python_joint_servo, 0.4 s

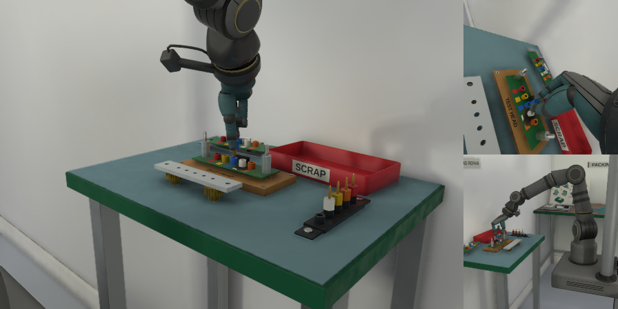R joints 55 10 61 114 15 29 -38, 491 81 58, 0 0 -100, 86 50 0, 2, tips 12 28 104, 13 47 106, 5 38 53. Torso joints 386. Base. Camera 39 -319 206, 72 64 -27, 67 -74 0
arm.servo_j([0.961, 0.171, 1.073, 1.981, 0.261, 0.506, -0.657])
arm.gripper.move(0.002)
arm.move_thumb(0.012, 0.028, 0.104)
arm.move_index(0.013, 0.047, 0.106)
arm.move_middle(0.005, 0.038, 0.053)
torso.move(0.386)
base.move(0.000, 0.000, 0.000)

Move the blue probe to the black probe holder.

arm.servo_j([1.376, 0.216, 1.265, 1.980, 0.399, 0.725, -1.141])
arm.gripper.move(0.000)
arm.move_thumb(0.014, 0.038, 0.101)
arm.move_index(0.016, 0.036, 0.102)
arm.move_middle(0.005, 0.038, 0.052)
